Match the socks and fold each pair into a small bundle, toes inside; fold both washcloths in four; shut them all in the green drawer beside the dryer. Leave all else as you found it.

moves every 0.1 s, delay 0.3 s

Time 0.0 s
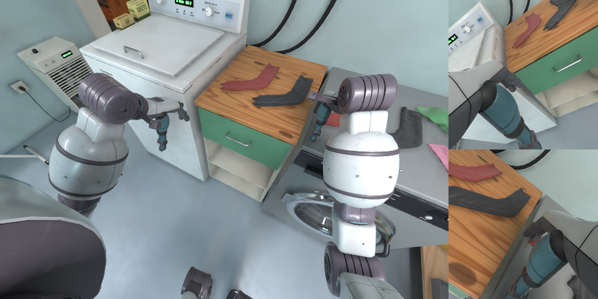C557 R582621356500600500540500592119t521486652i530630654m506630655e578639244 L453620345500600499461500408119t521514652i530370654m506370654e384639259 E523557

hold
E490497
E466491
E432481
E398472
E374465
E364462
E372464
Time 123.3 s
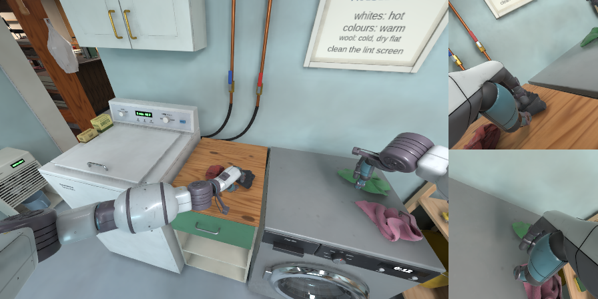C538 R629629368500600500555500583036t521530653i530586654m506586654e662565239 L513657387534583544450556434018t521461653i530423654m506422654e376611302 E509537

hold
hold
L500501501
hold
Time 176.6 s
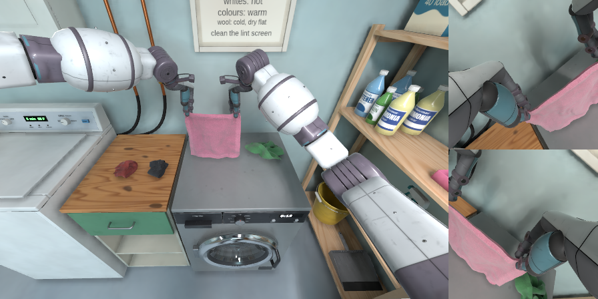C540 R509597427500600500483500599000t521545654i532563655m506562655e582593323 L457598428500600500483500402000t520455654i530439654m506440653e378520315 E500540

R499518479 L500517480
R500517479 L500517479
R500518479 L500518479
R500518479e512512488 L500518479
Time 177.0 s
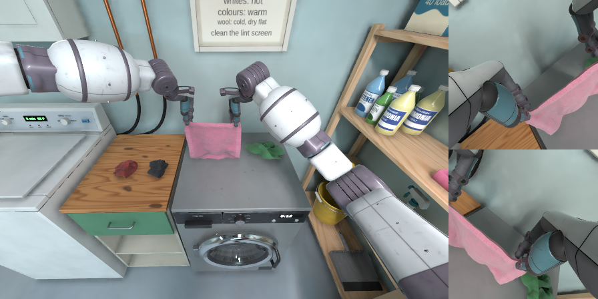C540 R510605420500600500483500599000t521545654i532563655m506562655e586600318 L457605420500600500483500402000t520455654i530439654m506440653e375521312 E500540

R500517479 L500517479
R500517479 L501517479e491505494
R500517478 L501517478e492503494
R500516478 L500517478
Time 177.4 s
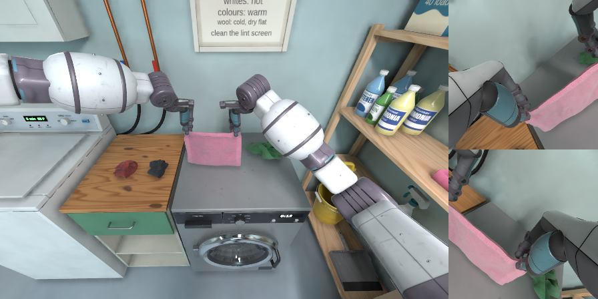C540 R510612411500600500483499599000t521545654i532563655m506562655e590606313 L457612412500600500483500402000t520455654i530439654m506440653e370524310 E500540

R500515478 L500516478
R499517478 L500517478
R500517478 L500516479
R500515478 L500515479
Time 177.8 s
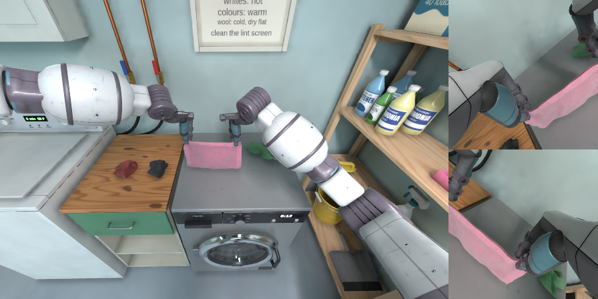C541 R510618403500600501483499599000t521545654i532563655m506562655e594611308 L457619403500600501483501402000t520455654i530439654m506440653e367525307 E500540

R500516477 L500516477e493506495
R500515477 L500515477e492505494
R500515477 L500514477e492506494
R500513477 L500514477e493508494
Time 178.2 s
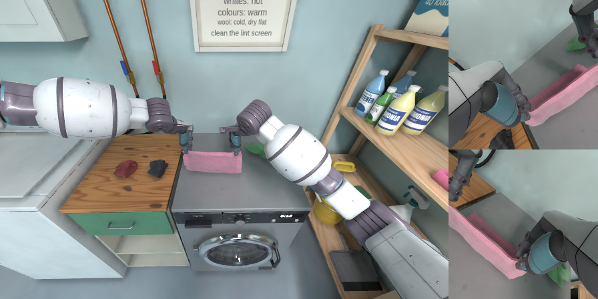C540 R510625394500600501483499599000t521545654i532563655m506562655e598616302 L457625395500600500483500402000t520455654i530439654m506440653e363529305 E500540

R500514477 L500514477e493508494
R500513477 L500513477e492508493
R500513478 L500513477499500500500e493508494
R500510480 L500511480e494507495
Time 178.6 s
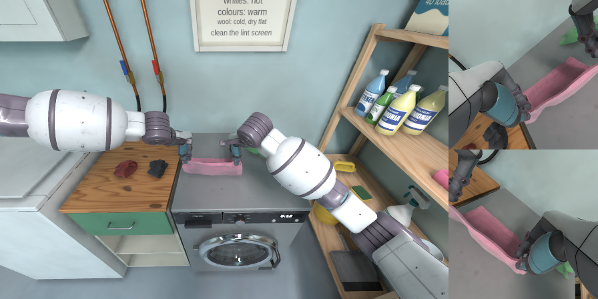C540 R509631385500600501483499599000t521545654i532563655m506562655e601621296 L457631385500600500483500402000t520455654i530439654m506440653e360532302 E500540

R500508484 L500508485e495504496
R500506489 L500507489e497504497
R500503494 L500503494e498502498
Le499500499
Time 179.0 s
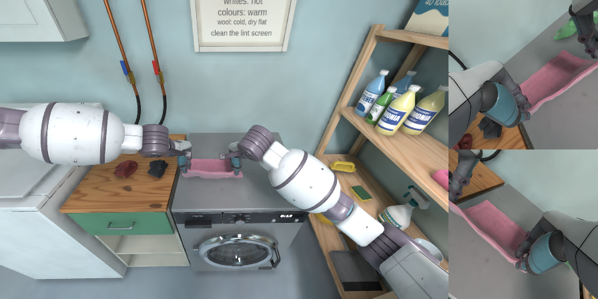C540 R509636376500600501483499599000t521545654i532563655m506562655e604624290 L457636376500600500483500402000t520455654i530439654m506440653e357535300 E500540

hold
hold
R500499501
hold
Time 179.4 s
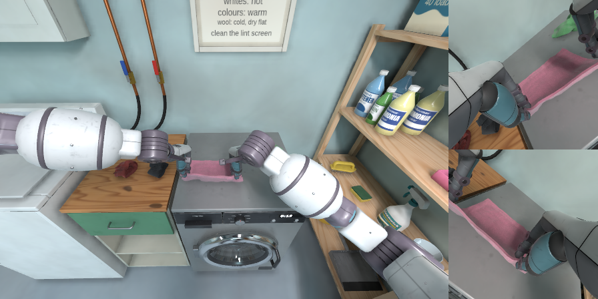C540 R509637373500600500483500599000t521545654i532563655m506562655e605625288 L457638373500600500483500402000t520455654i530439654m506440653e356536299 E500540

hold
hold
R500498504498500500500 L500499504499500500500
R501497509496501499500 L500497509497499500500
R502495515494502499500 L499495515494498501500
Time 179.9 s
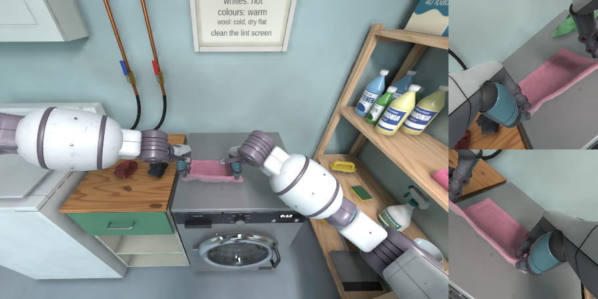C540 R509637373500600500483500599000t521545654i532563655m506562655e605625289 L457638373500600500483500402000t520455654i530439654m506440653e356536299 E500540

R502495520492502499500 L499495519492498501500
R503495524491503498500 L498496524491497502500e519485516
R502497526490503498500 L499496526490497502500
R502500527489502498500 L499498527489498502500
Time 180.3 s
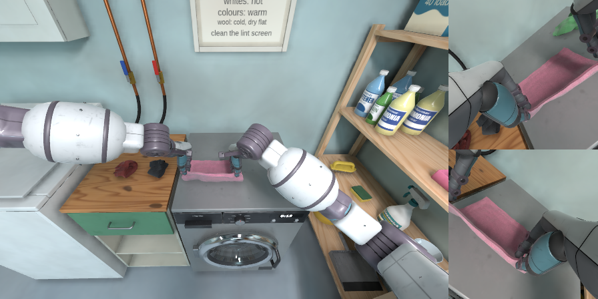C540 R510636377501600494485506599000t521545654i532563655m506562655e603624292 L456636377499600494484494401000t520455654i530439654m506440653e358535301 E500540

R501502527489501499500 L499502527488499502500
R501504527489500498500 L499505528488500501500
R500506527488500498500 L500506527488500501500e527503521
R500508527488500498500 L500508526488500502500
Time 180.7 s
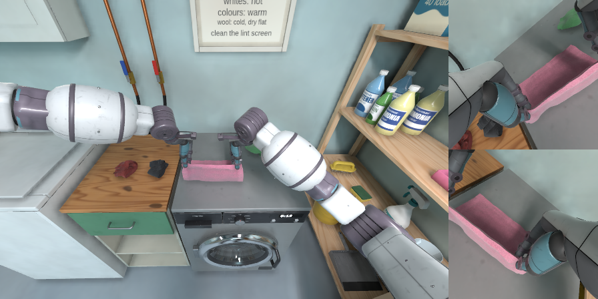C540 R511635386502598479488521597000t521545654i532563655m506562655e595619301 L456635386497598480488480403000t520455654i530439654m506440653e366530308 E500540

R500509526489500499500 L500509526488500502500
R500510524490500499500 L500511524489500501500
R500512523490500499500 L500513523490500501500
R501515522491500498500 L499514522491500502500
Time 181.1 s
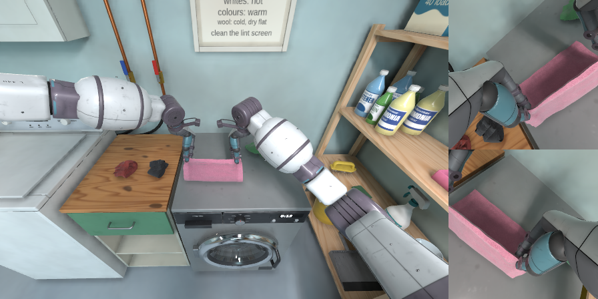C540 R511638396504593463489538592000t521545654i532563655m506561655e586613310 L456638396495593463489463408000t520455654i530439654m506439653e377531316 E500540

R500518521491500498500 L499517521491500502500e532518517
R500519520492500499500 L500519520491500502500
R501519520492500499500 L500520519491500501500
R502520519492500499500 L500520518492500501500
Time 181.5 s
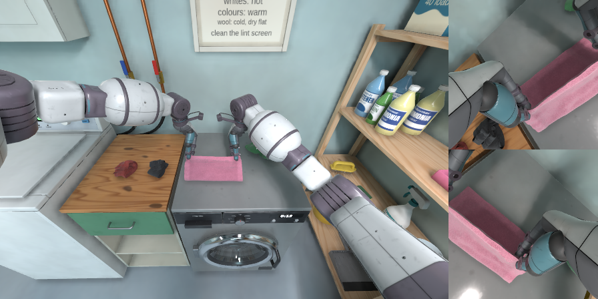C540 R511643405506586449490551585000t521545654i532563654m506561655e576607317 L456643405494586450489449414000t520455654i530439654m506439653e389539324 E500540

R500519518493500499500 L499520517493500501500
R500519517494500499500 L499520517494501501500
R500519515495500498500 L499521515494501502500
R501519514495499498500 L500520513494500502500
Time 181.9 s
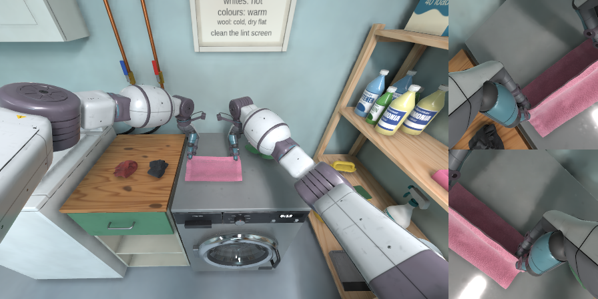C541 R511650412507579438490562578000t521545654i532563654m506561655e564600323 L456650412493579439490439422000t520455654i530439654m506439653e402549330 E500540

R501518513496499499500 L500518512495500501500
R500514511497500499500 L499515510496500501500
R500510507498500499500 L499512506497501501500
R501504503e473476504
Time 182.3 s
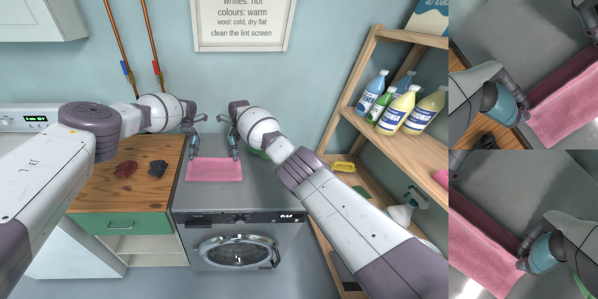C541 R511658417508572432491569572000t521545654i532563654m506561655e549591329 L456658418492573432491432427000t520455654i530439654m506439653e419561334 E500540

Re496496501 L499501500
Re505505500
hold
hold
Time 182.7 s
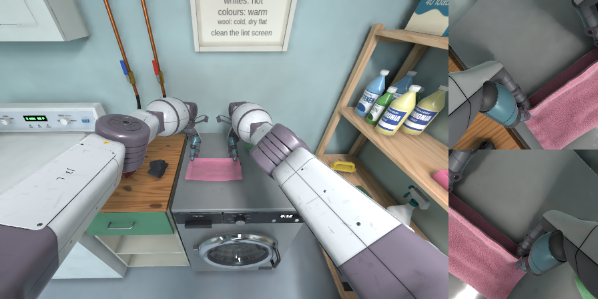C541 R511660419508570429491571570000t521545654i532562654m506561655e532575332 L456662420492571430491429430000t520455654i530439654m506439653e434569335 E500540

hold
hold
hold
hold
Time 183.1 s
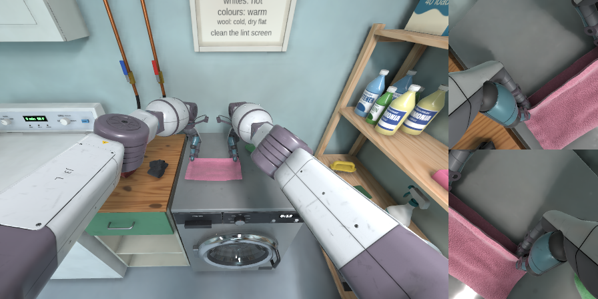C540 R510660419508571430491571570000t521545654i532562654m506561655e532576332 L456662419491571430491429430000t520455654i530439654m506439653e433569335 E500540

R502500500 L500499500
Rt503526490i497489494m501494496 Lt503476491i499513494m500502498
R501498500t501511496i498502499m500504499 L499498500t502490496i499500498m500494500
R501498499t500498498i499513501m500512500 L499498500t501502499i499492500m500487502
Rt500495499i499510500m500513500 L499497500t501506500i499491499m500487502
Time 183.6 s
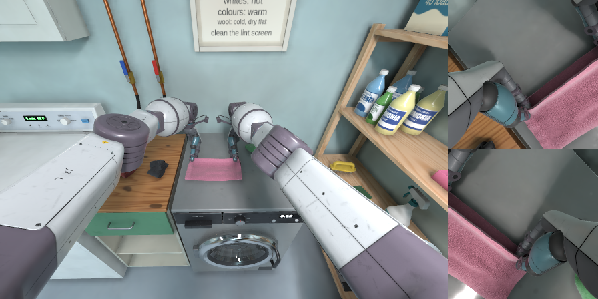C540 R510660419508571430491571570000t521545654i532562654m506561655e532576332 L456662419491571430491429430000t520455654i530439654m506439653e433569335 E500540

R502499500t500492500i499508499m500512500 L500497501t501508501i499489499m500489502
R500498504502500500500t500495501i499504500m500505500e495494501 L501497504501500500500i500491500m500496501
R500497508503500500500i500501500m500501500e489489501 L500497508503499500500t500502500i500496500
R500498509504500500500e490490501 L500498510504500499500i500500501m500501500
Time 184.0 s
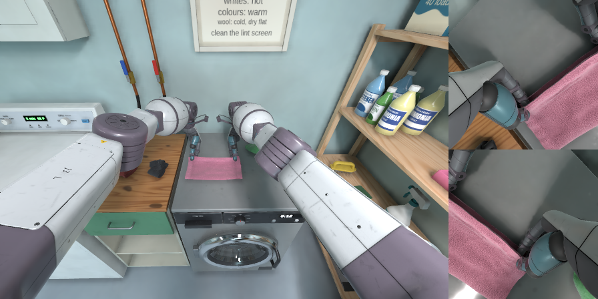C540 R511660419509571430492571570007t521545652i530573655m506571654e536578332 L456661420491571430491429430005t521455652i530431654m506428654e432568335 E500540

R500498509504500501500t500501500m500499500e498496501 L499499510504500499500t500499500
R500495512505500501500i500499500e516508500 L500495511505500499500
R501492512506500501500e531516499 L500491511507500500500
R501492510507500501500e535519498 L500490510508500500500
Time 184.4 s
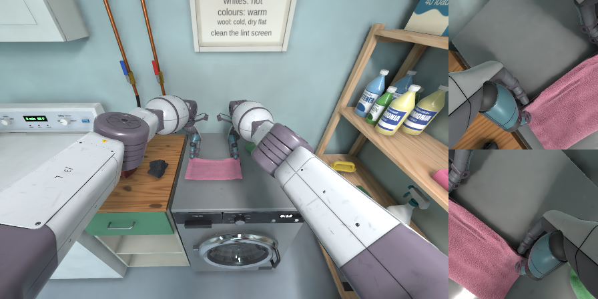C540 R511659422508573432491569572016t521540653i530576655m506576654e532575333 L456660422492573432491432428015t521460653i530424654m506424655e434568335 E500540

R500489509508500501500 L500488510508500499500
R499483506510500502500 L499483507510500498500e467473498
R500481502511500502500 L499480502511500498500
R501477500512500502500 L500475500512500498500
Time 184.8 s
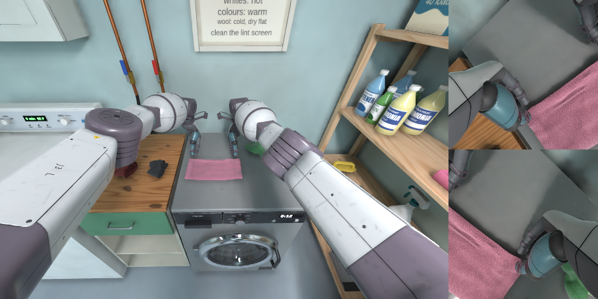C541 R511657426508578438491562578014t521541653i530575655m506576654e541579332 L456657426492578438491438422014t521459653i529424655m506424655e429564335 E500540

R500476499511501502500 L501475499512500498500
R500486498507501501500 L500485499508499498500
L499495499
hold
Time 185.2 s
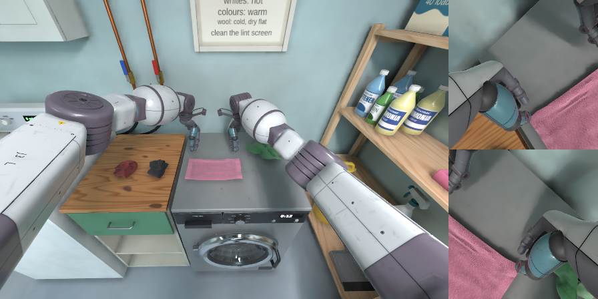C541 R511649429507587451489549586014t521541653i530575655m506576654e559587330 L456650429493587450489450414014t521459653i529424655m506424655e414553334 E500540

R500502502 L500501502
hold
hold
hold
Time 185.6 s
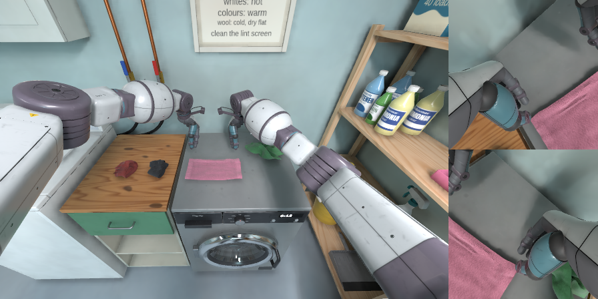C540 R511646429506590457490543589014t521541653i530575655m506576654e565590328 L456647429495590457489456411014t521459653i529424655m506424655e407549332 E500540

R500499498 L500499498
L500499499
hold
hold
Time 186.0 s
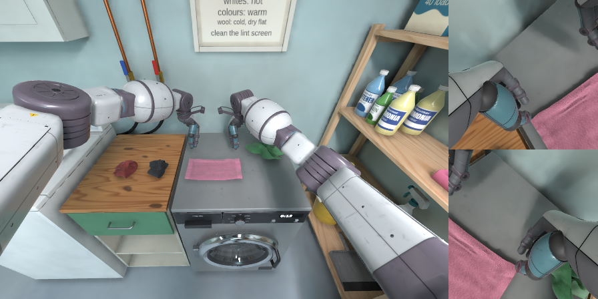C540 R511645429505590457490544589014t521541653i530575655m506576654e564589328 L456646429495590457489456411014t521459653i529424655m506424655e408549332 E500540

hold
R501499498501497501500t500499500i500501500m500501500 L498497498501500500500
R502499496502494501500t500495500i500505500m500504500 L496494496502500500500
R503498493504491502500t500492500i500508500m500508500 L492491494503500500500
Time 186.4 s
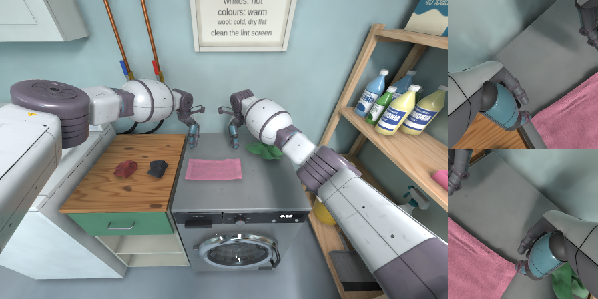C541 R511645429505590457490544589014t521541653i530575655m506576654e565590328 L456646429495590457489456411014t521459653i529424655m506424655e407548332 E500540

R503497491505489503500t500489500i500510500m500510500 L489489491504500500500
R504498490506486503500t500489500i500511500m500511500 L485487489505500499500
R504498489506484503500t500492500 L484485487505500499500e469480486
R503498488506484504500 L482486486505500499500e469480485
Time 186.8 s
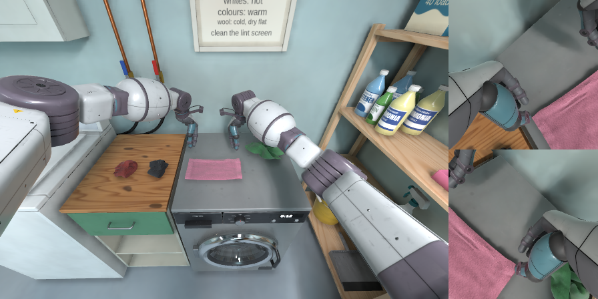C541 R512645427508592461481540590025t521535653i530581655m506581654e569591327 L454644427495591459489459409014t521459653i529424655m506424655e403546330 E500540

R503499488506484504500 L481486485505500499500e469481483
R504500488506484504500 L479487485506500499500
R502498489506484504500 L479486484505500499500
R503500489506484504500 L478488483505500499500
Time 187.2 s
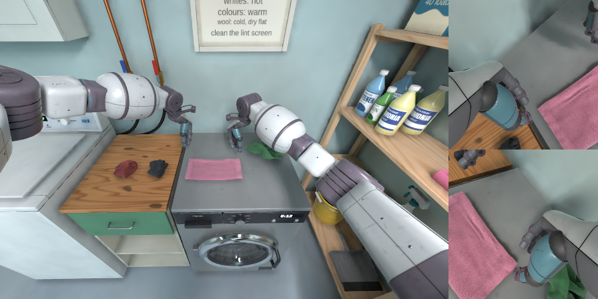C540 R513644423511595471460531586044t521526653i530590655m506590654e579596322 L447638423496594467489466407014t521459653i529424655m506424655e391538325 E500540

R502500489506484504500 L478490483505500499500
R503500490506484504500e519506489 L476489483505500499500
R502500489505484504500e517505490 L476489482505500499500
R502501490504484505500e514505491 L475489481505501499500e471490474
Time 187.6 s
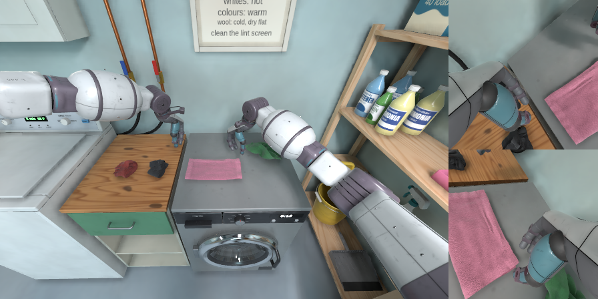C540 R515644419512598483440521577044t521526653i530590655m506590654e587601317 L439633417497597474488474404014t521459653i529424655m506424655e378533317 E500540

R501502490503484506500 L474491480504501500500
R502504491502483506500 L472490479504501499500
R501505491501483506500 L471491478504501499500
R501508491501483505500 L469492477504501499500e466510464
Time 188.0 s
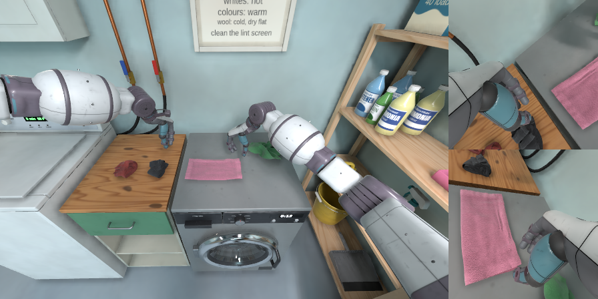C540 R515644415509599492423512563044t521526653i530590655m506590654e594603313 L429629410498598482487482403014t521459653i529424655m506424655e366529307 E500540

R500509491502484505500 L468492477504501499500e466512461
R501511491502484505500 L466492476504501499500
R501513491501483506500 L465493475505502499500
R501512491501483506500 L464493474504502500500
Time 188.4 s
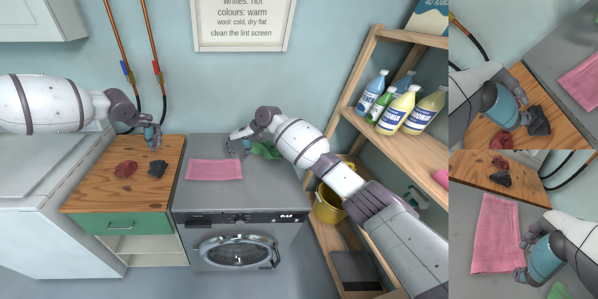C540 R515646412503600497410504543044t521526653i530590655m506590654e596606311 L417625401498599488486488402014t521459653i529424655m506424655e353529294 E500540

R500513492502483505500 L463494473504501500500
R499513493502485505500 L465494474504501499500
R499512494501486504500 L468495476503501499500
R498510495501489503500 L474496482502501499500e486504468
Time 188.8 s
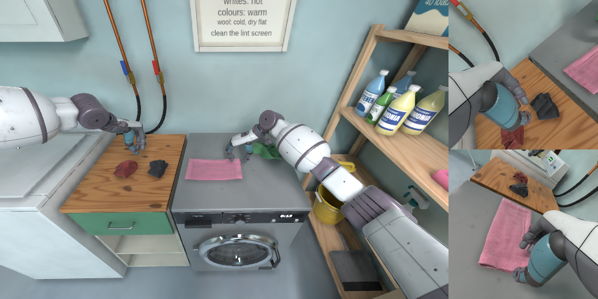C540 R515651408495600499402496521044t521526653i530590655m506590654e595608309 L403622391499600495484495402014t521459653i529424655m506424655e340533277 E500540

R499507496501492502500 L482497487502500500500
R501505498500496501500 L490499493501500500500
hold
hold
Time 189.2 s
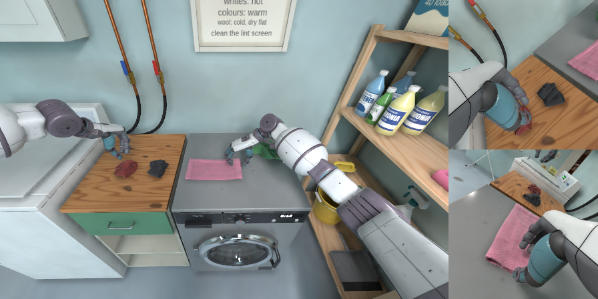C540 R514656406490600501401490502044t521526653i530590655m506590654e593610309 L391620383500600500482500402014t521459653i529424655m506424655e332537261 E500540

hold
hold
hold
L500500500
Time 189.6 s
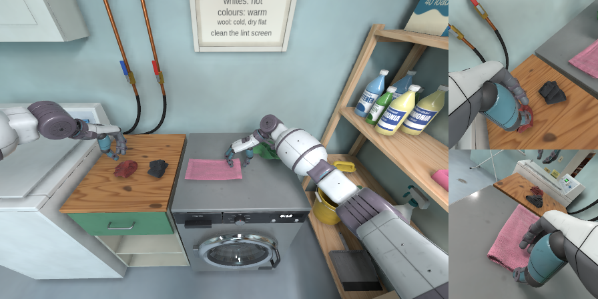C540 R514656406490599500401490500044t521526653i530590655m506590654e592611309 L389620382500600500483500402014t521459653i529424655m506424655e331537258 E500540

R500501501 L500501501
hold
hold
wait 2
R499503500
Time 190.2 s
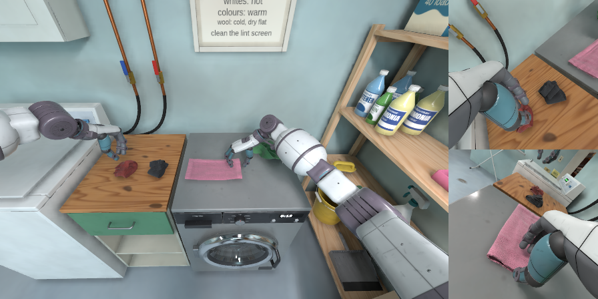C540 R514657406490599500401490500044t521526653i530590655m506590654e592611309 L389620382500600500483500402014t521459653i529424655m506424655e331537258 E500540

R498507499
R498510499
R498509499
R499505499
R499502499
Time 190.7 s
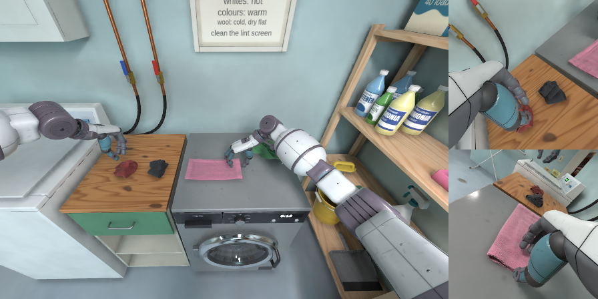C540 R514658406490599500401490500044t521526653i530590655m506590654e592611309 L389620382500600500483500402014t521459653i529424655m506424655e331537258 E500540

hold
hold
R500502500
R500505500
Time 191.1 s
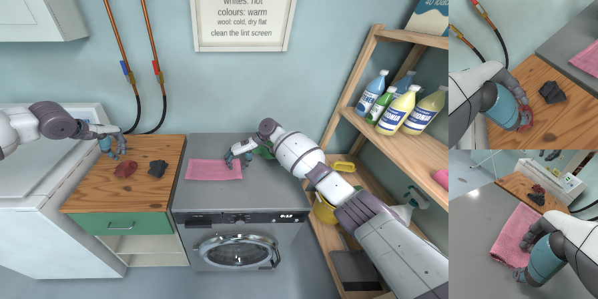C540 R514660405490599500401490500044t521526653i530590655m506590654e591612308 L389620382500600500483500402014t521459653i529424655m506424655e331537258 E500540

R500506500
R500505500
R500503501
hold
R500501500
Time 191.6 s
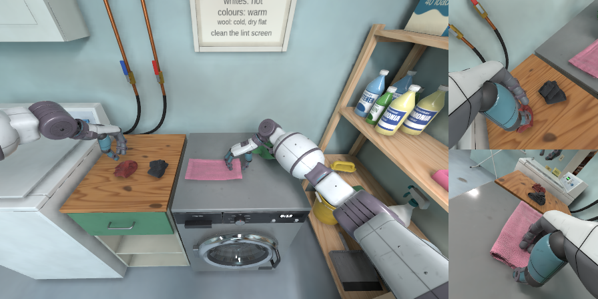C540 R514662405490599500401490500044t521526653i530590655m506590654e591613308 L389621382500600500483500402014t521459653i529424655m506424655e331537258 E500540

hold
hold
R500501500500500501500t500505500i500497500m500497500
Rt500506500i500495500m500495500
R499502500500500501500t500506500
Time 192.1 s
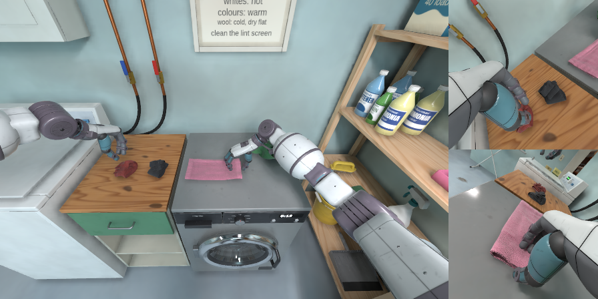C540 R514662406490599500401490500044t521526653i530590655m506590654e590613308 L389621382500600500483500402014t521459653i529424655m506424655e331537258 E500540

R497502500500500502500t500505500i500495500m500495500
R495501500t500504500i500495500m500495500
R495501500500500502500t500504500i500495500m500495500
R495502500500500503500t500505500i500495500m500495500
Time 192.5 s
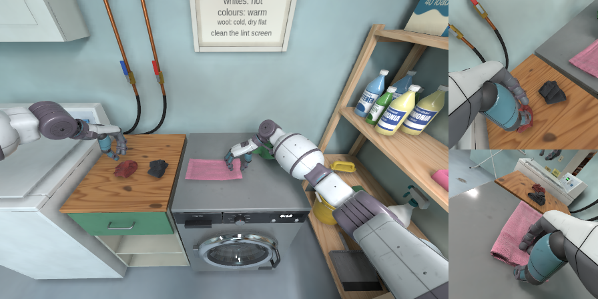C540 R513662406489599500401489500035t521531653i530586655m506586654e590613308 L389620382500600500483500402014t521459653i529424655m506424655e331537258 E500540

R496502500500500503500t500505500i500495500m500495500
R496502500500500503500t500505500i500495500m500495500
R496502500500500504500t500506500i500495500m500495500
R497502500500500505500t500505500i500495500m500495500
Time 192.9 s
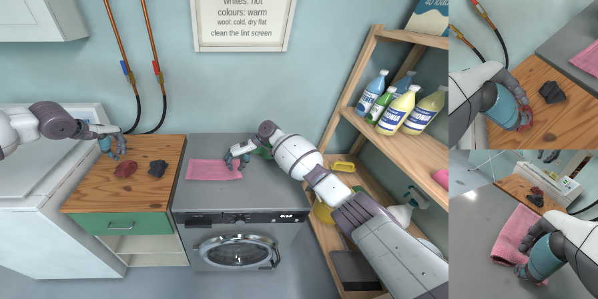C540 R511662406485599500401485500025t521535654i530580655m506580654e590614308 L390620382500600500483500402014t521459653i529424655m506424655e331537258 E500540

R497502500500500505500t500506500i500495500m500495500
R496502500500500506500t500506500i500495500m500495500
R496502500500500508500t500506500i500495500m500495500e499505497
R497502500500500510500t500506500i500494500m500495500
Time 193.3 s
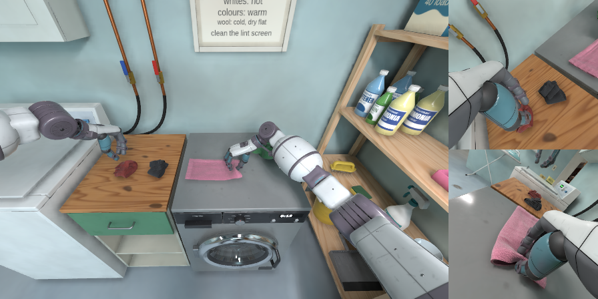C540 R510662406480598500402480500013t522540654i530574655m506574654e589615307 L389620382500600500483500402014t521459653i529424655m506424655e331537258 E500540

R498502500500500511500t500507500i500494500m500495500
R498503500500500508500t500508499i500492499m500494500
R499503500500500504500t500503499i500493499m500494500
Ri500496498m500493499
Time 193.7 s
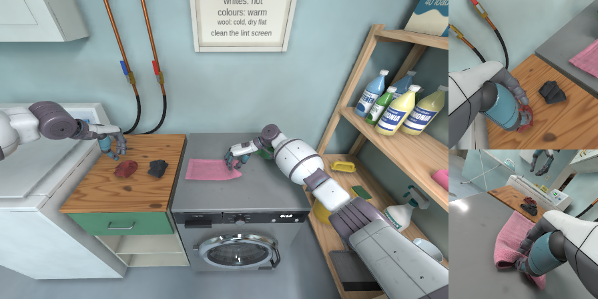C540 R508662406469595500405469500005t522544654i530570656m506569655e588617306 L389620382500600500483500402014t521459653i529424655m506424655e331537258 E500540

Rt501517495i499488496m501495497
Rt502528491i499483493m501493495
Rt503536487i499478491m501491494
R499503500
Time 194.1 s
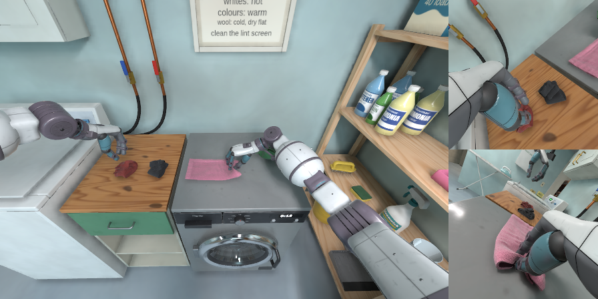C540 R508662406465594500406465500002t522544655i530568656m505565656e588619305 L389620382500600500483500402014t521459653i529424655m506424655e331537258 E500540

hold
Ri491482492
Ri489484493
R499499500500500499500
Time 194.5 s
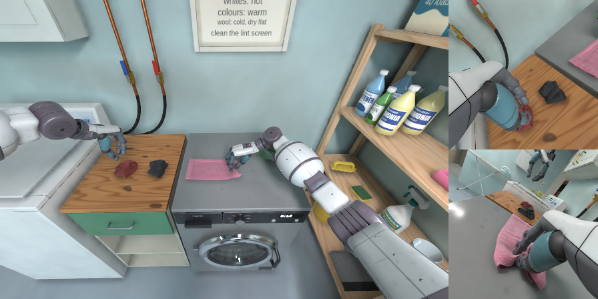C540 R507662406464593500407464500000t523549654i539564655m506565655e587619305 L389620382500600500483500402014t521459653i529424655m506424655e331537258 E500540

R499495500500500496500i494481491
R497490500500500493500i498478491
R496484500500500490500
R494481500500500489500i493480492
